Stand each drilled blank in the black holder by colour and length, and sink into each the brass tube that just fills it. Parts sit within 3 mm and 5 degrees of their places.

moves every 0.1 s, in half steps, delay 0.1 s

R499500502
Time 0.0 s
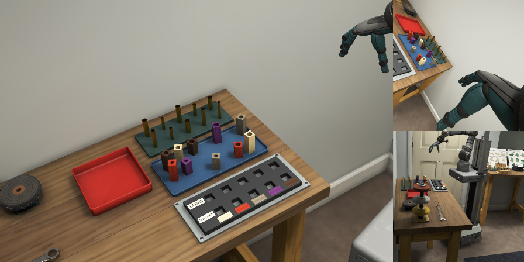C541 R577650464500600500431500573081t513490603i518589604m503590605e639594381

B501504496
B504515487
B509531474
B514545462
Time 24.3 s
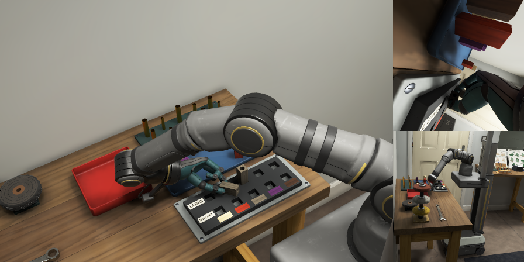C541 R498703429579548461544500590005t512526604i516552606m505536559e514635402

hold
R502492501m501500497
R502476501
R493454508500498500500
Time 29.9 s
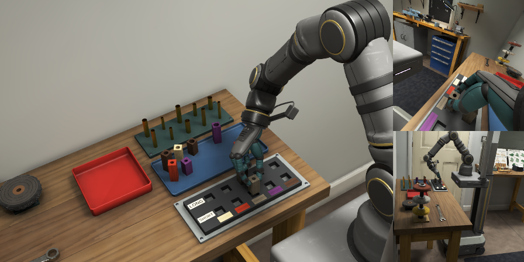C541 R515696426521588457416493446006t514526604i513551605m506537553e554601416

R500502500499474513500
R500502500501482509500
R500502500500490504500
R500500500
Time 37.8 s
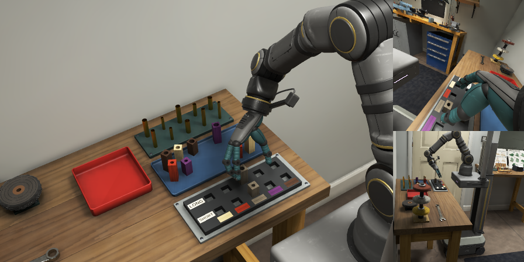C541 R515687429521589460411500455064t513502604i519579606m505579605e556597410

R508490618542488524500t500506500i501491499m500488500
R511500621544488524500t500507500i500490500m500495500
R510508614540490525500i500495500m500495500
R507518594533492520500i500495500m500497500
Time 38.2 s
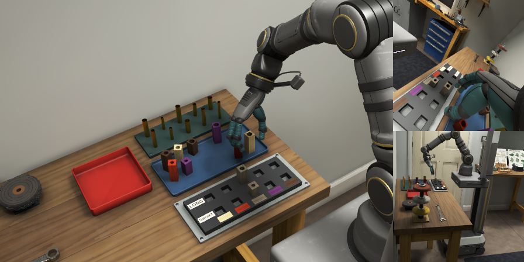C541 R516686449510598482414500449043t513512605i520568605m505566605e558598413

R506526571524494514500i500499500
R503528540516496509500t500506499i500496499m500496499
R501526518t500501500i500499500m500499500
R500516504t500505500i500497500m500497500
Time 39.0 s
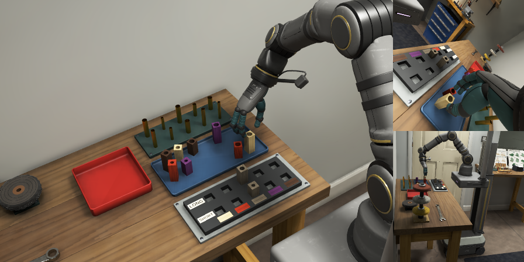C541 R517692464500600500417500445033t513517604i520563606m505562605e559602419

Ri500500499
hold
R500502500t500502500i500495499m500498500
R500510500t500505500i500495500m500496500
R498522499500502500500m500496500
R498526499t500504500i500496500m500496500
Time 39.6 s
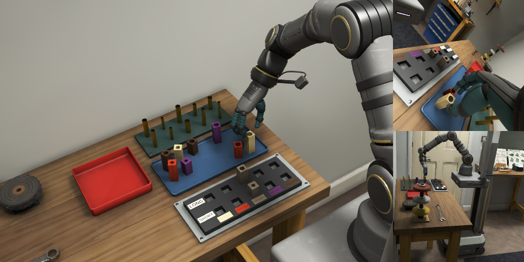C541 R517693464500600500416500445029t513519604i520559605m505561605e559602420

R498526499t500504500i500496500m500496500
R500516500i500496500m500496500
R500508500t500504500i500496500m500496500
Rt500504500i500496500m500496500
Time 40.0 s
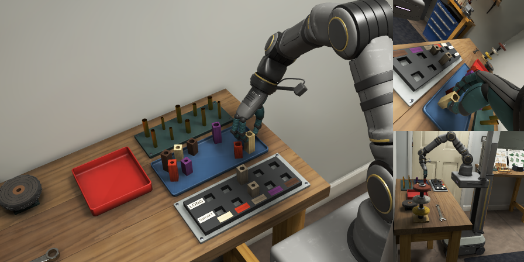C541 R516697464500600500416500446020t513523604i520555605m505556605e559604421

Ri500496500m500496500
Rt500499500i500501500m500495500
Rt500503499i500499499m500499499
Rt501509498i499497499m500498499
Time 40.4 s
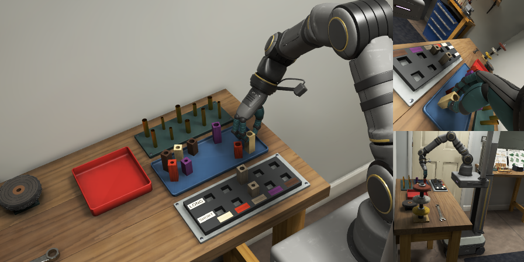C541 R516697464500600500416500446017t513523605i520553605m505552606e559604421

Rt501515496i499494499m500497498
Ri499494499m500495498
R502498501t501513496i499492498m500494498
R502484501m500493497
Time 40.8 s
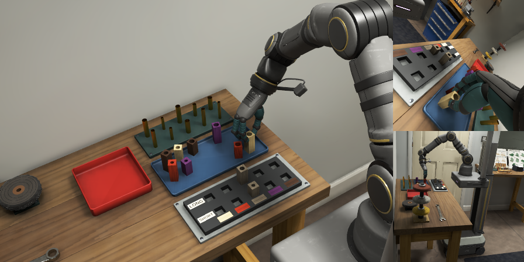C541 R516697464500600500416500446015t513526604i520553606m505553605e559604421

R500462500
R497426497
R491402485
R468406450500502500500
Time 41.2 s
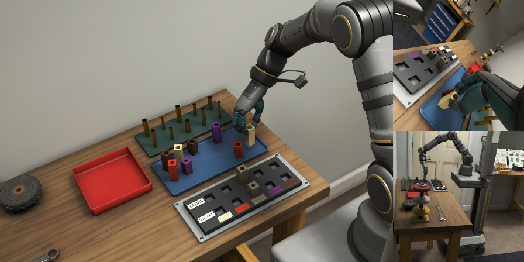C541 R516689463500600501416500446014t513526604i520552605m506553605e559602419

R443434412498504499500
R422472384498506499500
R417504376498506499500
R418528378500506500500
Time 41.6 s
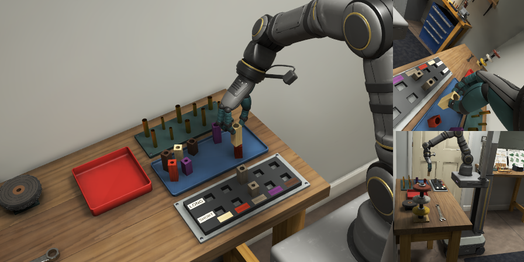C541 R504679445501600500414501448014t513526604i520552605m506553605e560593404

R424540385500506500500
R436546403
R453546425500504500500
R471540454
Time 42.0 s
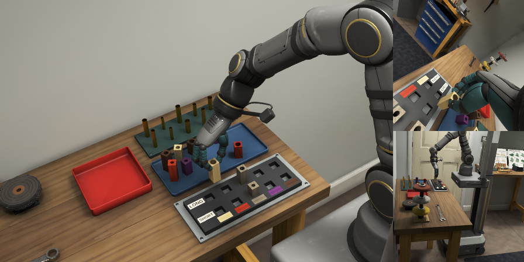C541 R493686428501600500413501451014t513526604i520552605m506553605e558591400

R487530480500502500500
R496518494
R500510500
Re493502497
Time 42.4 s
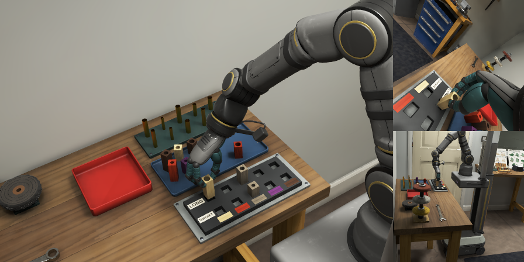C541 R490691424501600500412501452014t513526604i520552605m506553605e556592401

hold
R499500502
hold
R501500503
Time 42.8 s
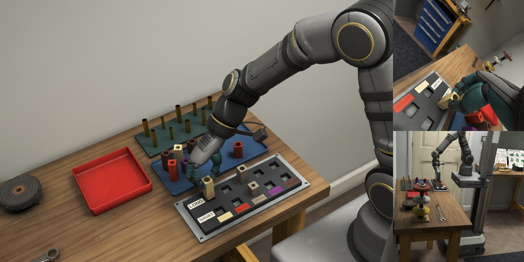C541 R490691424501600500412501452014t513526604i520552605m506553605e555592400

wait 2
R502500501497502501500
R503500503495504502500
R505500504494504504500
hold
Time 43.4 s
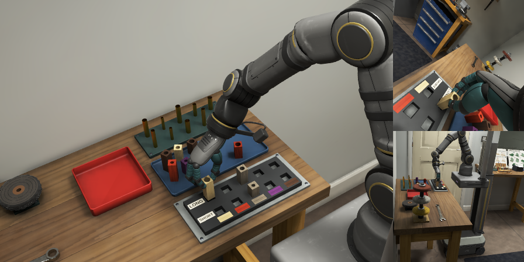C541 R490691424501600499412500452014t513526604i520552605m506553605e555592401

hold
R502504501
R500506500t502513496m499494498
R500506500
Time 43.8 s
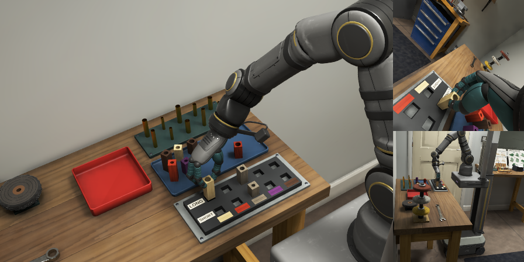C541 R490692424499600498412498453014t513526604i520552605m506553605e555593401

R499506502
R501506503
R501508503
R502510501
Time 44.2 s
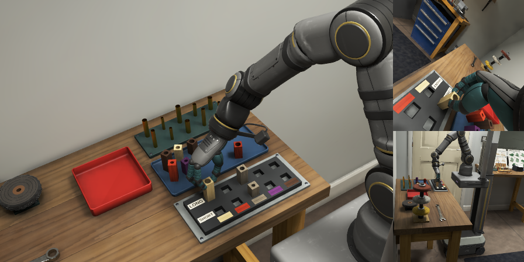C541 R490693424499600498412498453014t513526604i520552605m505553605e555593402

R502512501
R502512501
R500510500
R500506500
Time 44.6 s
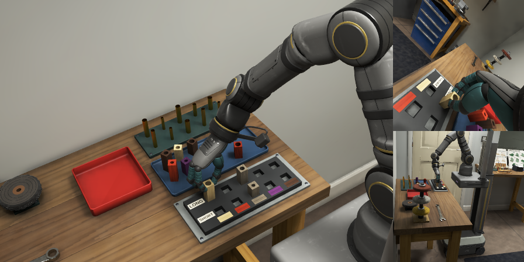C541 R490695424499600498412498453014t513526604i520552605m505553605e554594403

hold
hold
Rt501510497i499494498m500496499
R501498503t500503499i500498499m500499499
R501496503t500499500i500501500m500501500
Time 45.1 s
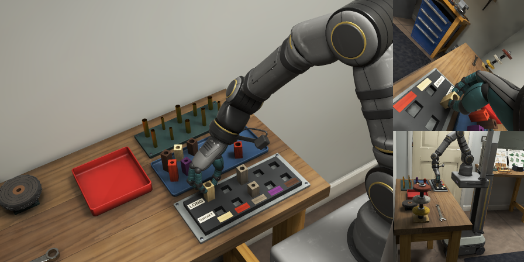C541 R490696424499600498412498453014t513525604i520552605m505553605e554594403

Rt500499500i500502500
R500494500t500499500i500502500m500502500
R500490500t500498500i500503500m500503500
R500480500t500494500i500506500m500506500
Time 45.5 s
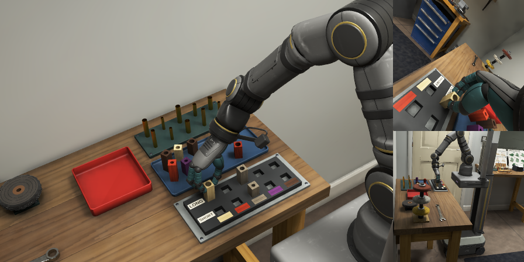C541 R490695424499600498412498453018t513523604i520554605m505554605e554594403

R504470506500502500500t500492500i500509500m500508500
R520464532500512500500i500507500
R535466564500524500500
R553480599500534500500
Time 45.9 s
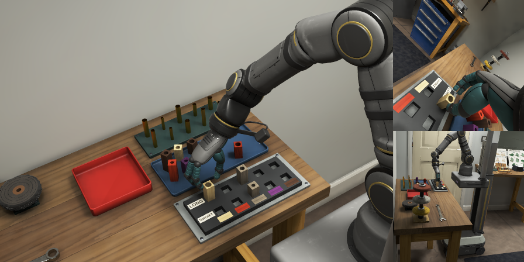C541 R491691425499600498411498455032t513517604i520562605m505562605e556592401

R562492618503540499500
R566506624503542499500
R564514619503542499500
R553524599503536499500
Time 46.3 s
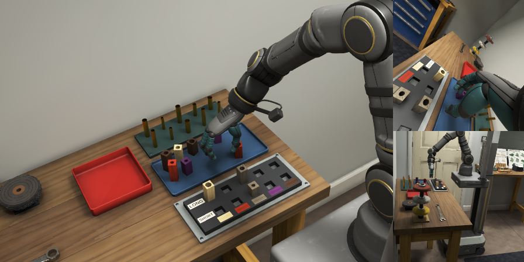C541 R501688444499600499403499476035t512515604i520563605m505563605e559592403

R540530577503528499500
R523532544
R511530520
R504520506500502500500
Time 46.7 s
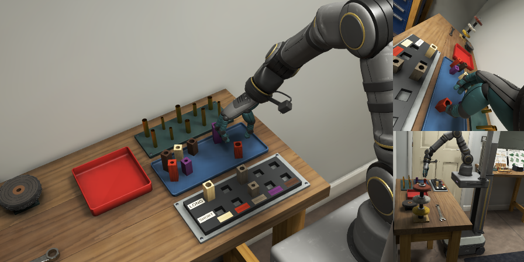C541 R509693459500600500400500495035t512515604i520563605m505563605e560596410

hold
hold
hold
hold
hold
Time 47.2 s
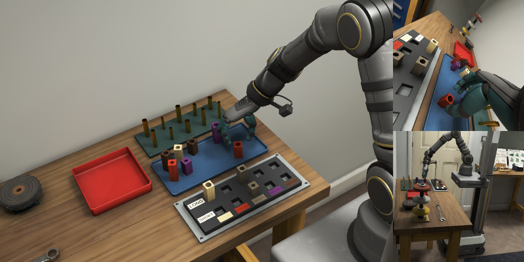C541 R509696460500600500400500495035t512515604i520563605m505563605e559597411

R497510501t500505500i500495500m500496500
R497522501
R497528501t500505500i500495500m500496500
R500524500t500505500i500494500m500496500
R500516500t500504500i500495500m500496500
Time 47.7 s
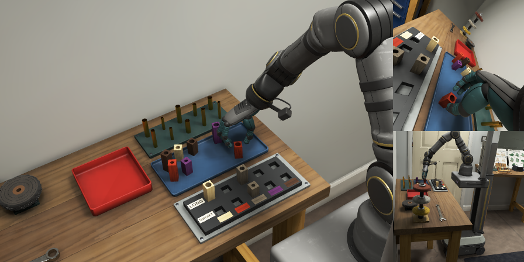C541 R509699460500600500400500496027t513520604i520559605m505559605e559598413

Rt500504500i500494500m500496500
Rt500504500i500494500m500496500
R500500500t500504500i500494500m500496500
Rt500499500i499499500m500496500
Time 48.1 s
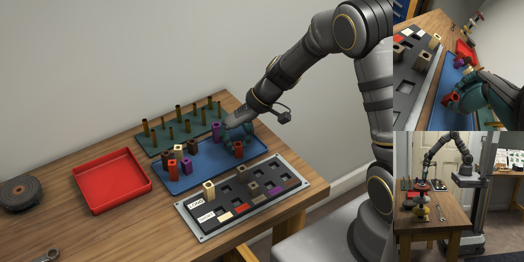C541 R509701460500600500400500495018t513524605i521553606m505555605e558599414

Rt500501499i499497499m501500500
Rt501507498i499495498m500499499
Rt501514497i499493498m500497499
Rt502516496i499493498m499494498
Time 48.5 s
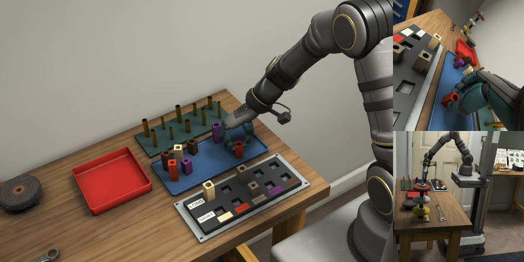C541 R509701460500600500400500495017t512523604i520551606m506553605e558599414

R502498501
R500486500i498491497
R500472496500498500500m500494497
R497450475500492500500
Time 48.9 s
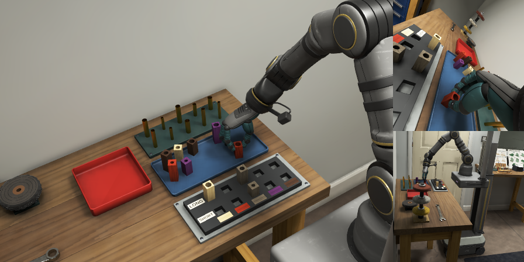C541 R509701460500600500400500495014t512525604i520551606m505553605e559598414

R495434453501486498500
R493424422499478497500
R490424397499470497500
R487438376498464499500
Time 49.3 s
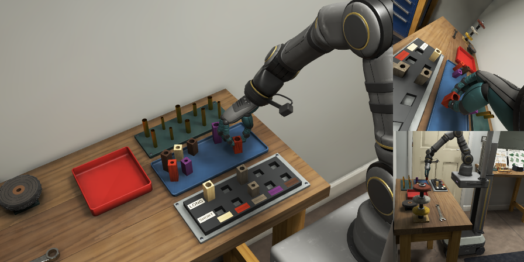C541 R508690453500600500401500488014t512525604i520551606m506553605e561593405

R489456368498460499500
R488496374498464499500
R490530392499468497500
R493560426499478497500
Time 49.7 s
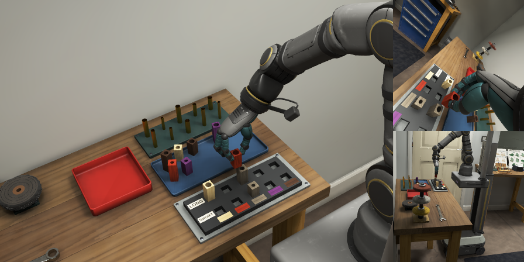C541 R506682430501600500406501467014t512525604i520551606m506553605e565588391

R496566457498486499500
R500556485
R500536496
R502518501
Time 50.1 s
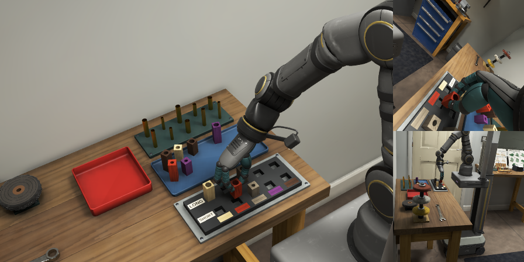C541 R505693420502600500410501457014t512525604i520551606m506553605e561589395

R502508501
hold
R499502502
hold
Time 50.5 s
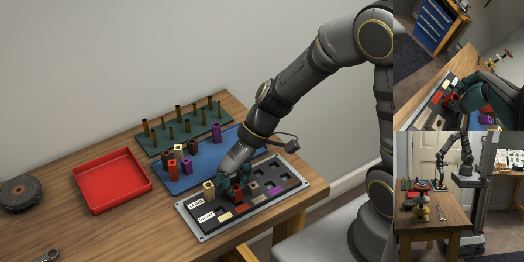C541 R505695420502600500410501457014t512525604i520551606m506553605e561589396

hold
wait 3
R502500501498500499500
R504500501494502498500
R504502501492504499500
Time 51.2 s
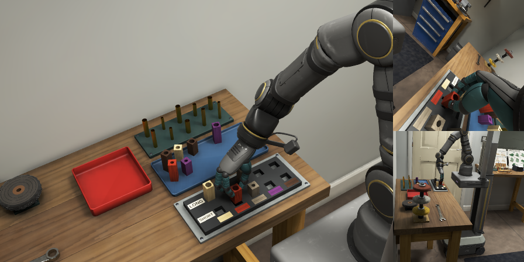C541 R505695420502600500410501457014t512525604i520551606m506553605e561589396

R504506501
R502508501
R499506502
R499506502
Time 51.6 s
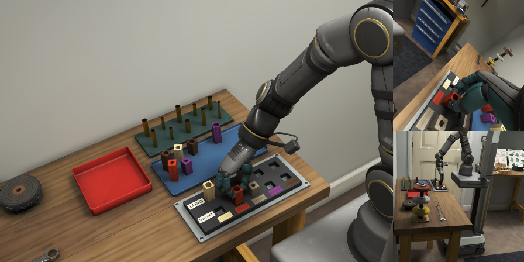C541 R505696420502600496409500459014t512525604i520551606m506553605e560590397

R499506502
R502508501
R502510501
R502512501
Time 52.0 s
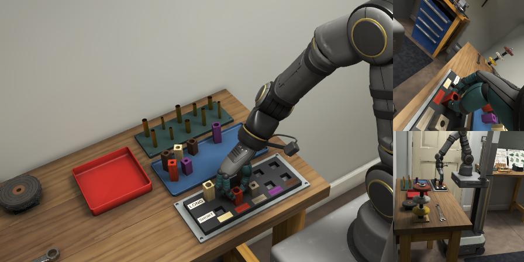C541 R505698420502600496409500459014t512525604i520551606m506553605e560590398

R500512500
R500510500
R500508500
R501504503
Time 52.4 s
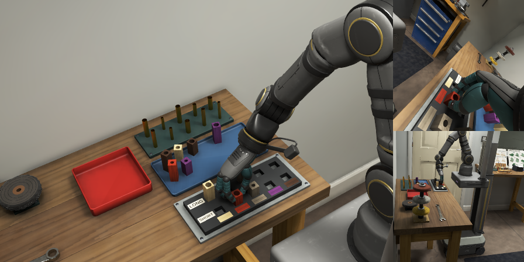C541 R505700420502600496409500459014t512525604i520551606m506553605e559591400

hold
hold
hold
R500498500t501511497i499494498m499496499
Rt500504499i500498499m500499499
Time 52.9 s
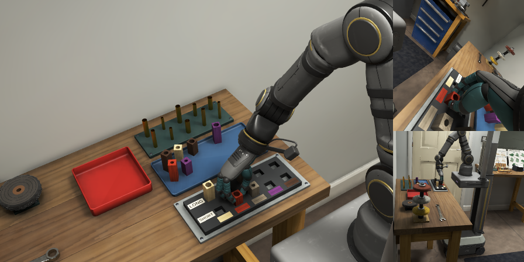C541 R505700420502600496409500459014t512525604i520551606m506553604e559591400

R500496500t500499500i500501500m500501500
R502494501t500499500i500501500
R501492503t500498500i500502500m500502500
R501490503t500498500i500502500m500502500
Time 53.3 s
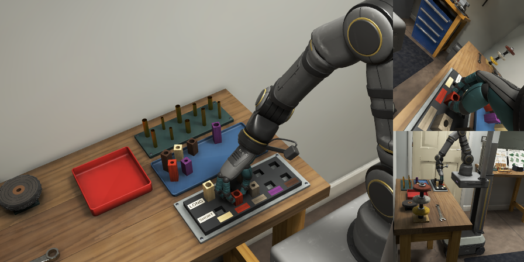C541 R505700420502600496409500459017t512523605i520552606m506554605e559591400

R499480502t500494500i500507500m500506500
R499466504t501493500i500510500m500508501
R486444518500508500500
R468430541500516500500
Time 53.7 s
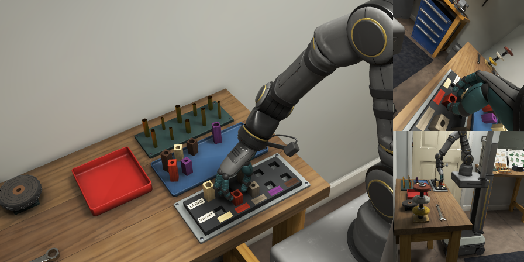C541 R505695420502600496409500459030t512518605i520560606m506560605e561590396

R442438574502528501500
R424458599504536501500
R410486615504542501500
R406504620504544501500
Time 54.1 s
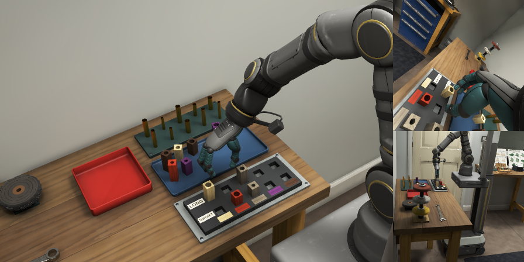C541 R495686433502600497403501475035t513516605i520563606m506563606e558591399

R408518616504544501500
R413528609506540502500e435550554
R426536591506534502500
R444540570504526501500
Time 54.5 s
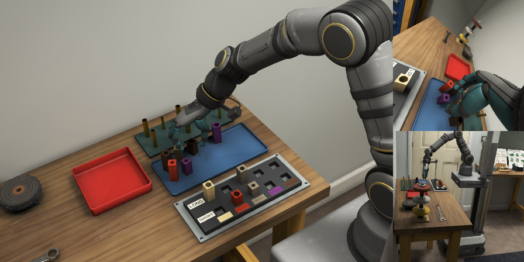C541 R480688451501600498400501497035t513516605i520564606m506563606e550597408

R468538543504518501500
R485532520
R498522506
R501510503
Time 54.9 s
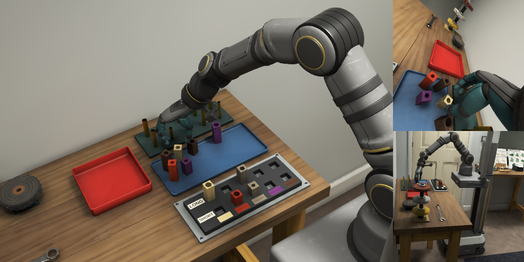C541 R473695460500600500400501510035t513516605i520564606m506563606e543604413

hold
hold
hold
R502510501500496500500t500504500i500496500m500496500
R501522503500494500500t500507500i500494500m500494500
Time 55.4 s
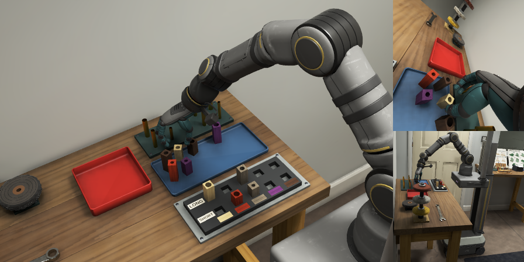C541 R473696461500600500401500510035t513516605i520564606m506563606e543605414

R501528503i500493500
R499524502t500505500i500493500m500494500
R500516500t500505500i500493500m500494500
Ri500493500m500494500
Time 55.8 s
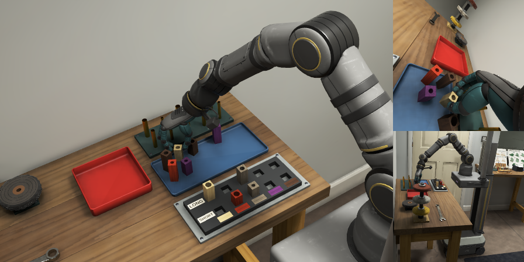C541 R473700461500600500400500507022t513522605i520557606m506557606e543607416

Rt500504500i500493500m500494500
Rt500502499i499497499m500498499
R502502501t501508498i499496498m500497498
R502502501t501514496i499494497m499495497
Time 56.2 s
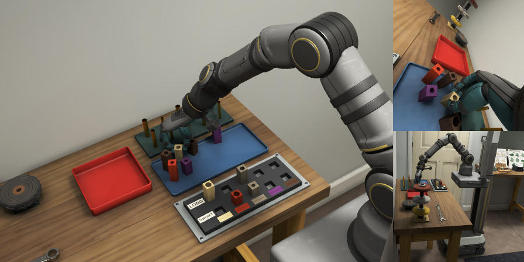C541 R472701461500600500400500507016t513523605i521551606m506552606e542607416

Rt501516495
Ri499492498m499494498
hold
R502498501m500493497
